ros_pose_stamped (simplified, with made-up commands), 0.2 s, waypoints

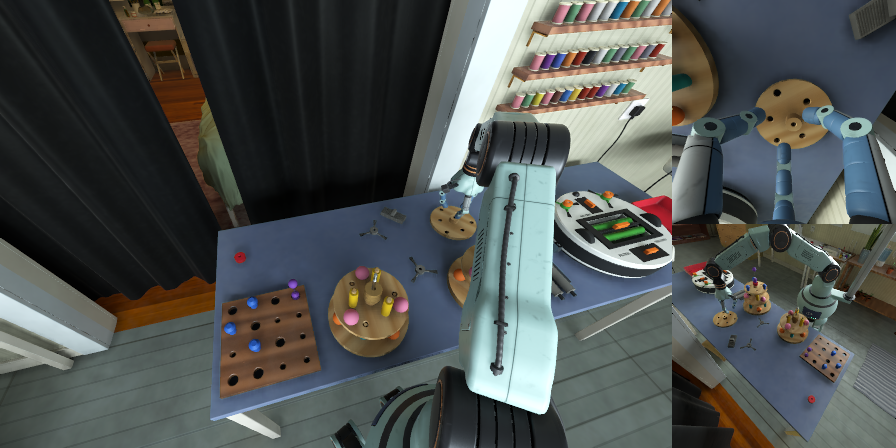R 389 -501 115, -1 1 -100, 82 -57 -2, 48, tips 0 -32 147, 28 16 147, -28 16 147. Base. Camera 40 170 745, 58 -34 -74, -51 -86 0
pose: {position: {x: 0.3895, y: -0.5008, z: 0.1146}, orientation: {x: -0.885, y: -0.465, z: 0.005, w: 0.007}}
gripper: {position: 0.0484}
thumb: {thumb_x: 0.0000, thumb_y: -0.0320, thumb_z: 0.1472}
index: {index_x: 0.0282, index_y: 0.0158, index_z: 0.1468}
middle: {middle_x: -0.0279, middle_y: 0.0162, middle_z: 0.1470}
base: {forward: 0.0000, left: 0.0000, turn_left: 0.000}

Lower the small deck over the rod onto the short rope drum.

pose: {position: {x: 0.4000, y: -0.5377, z: 0.0851}, orientation: {x: -0.887, y: -0.462, z: 0.003, w: 0.003}}
gripper: {position: 0.0483}
thumb: {thumb_x: 0.0000, thumb_y: -0.0319, thumb_z: 0.1474}
index: {index_x: 0.0281, index_y: 0.0156, index_z: 0.1469}
middle: {middle_x: -0.0286, middle_y: 0.0164, middle_z: 0.1466}
base: {forward: 0.0001, left: 0.0001, turn_left: 0.000}
